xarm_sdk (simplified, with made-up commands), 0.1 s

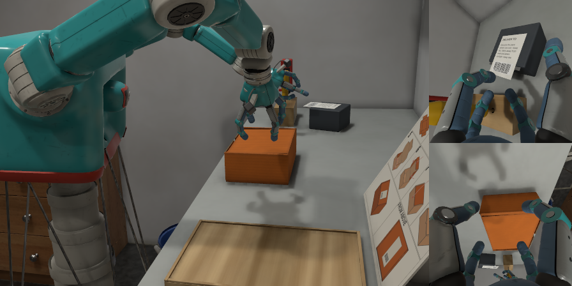R 486 -82 162, 11 31 -95, -43 87 23, 80, tips 0 -46 123, 47 0 123, 0 47 123, -46 0 123. L 670 467 137, 82 26 -51, 31 -95 1, 90, tips 0 80 120, 19 0 123, 0 -24 123, -19 0 123. Base. Camera 354 -1105 447, 2 96 -30, 100 -3 -4
right.set_servo_cartesian([485.5, -81.7, 161.7, 166.1, 13.1, -156.8])
right.set_gripper_position(539)
right.move_thumb(0.0, -46.4, 122.7)
right.move_index(47.1, 0.0, 123.3)
right.move_middle(0.0, 46.9, 123.1)
right.move_ring(-46.3, 0.0, 123.2)
left.set_servo_cartesian([670.5, 466.9, 136.8, 179.0, -59.5, 18.6])
left.set_gripper_position(609)
left.move_thumb(0.0, 80.1, 119.7)
left.move_index(18.6, 0.0, 123.5)
left.move_middle(0.0, -23.8, 123.1)
left.move_ring(-18.7, 0.0, 122.9)
base.move(0.0, 0.0, 0.0)

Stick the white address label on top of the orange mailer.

right.set_servo_cartesian([518.7, -83.5, 187.7, 168.9, 10.8, -155.9])
right.set_gripper_position(541)
right.move_index(47.4, 0.0, 123.3)
right.move_middle(0.0, 46.8, 123.1)
right.move_ring(-46.6, 0.0, 123.2)
left.set_servo_cartesian([669.9, 467.0, 136.9, 179.0, -59.5, 18.7])
left.move_thumb(0.0, 80.6, 119.5)
left.move_index(18.3, 0.0, 123.5)
left.move_middle(0.0, -23.6, 123.2)
left.move_ring(-18.6, 0.0, 123.0)
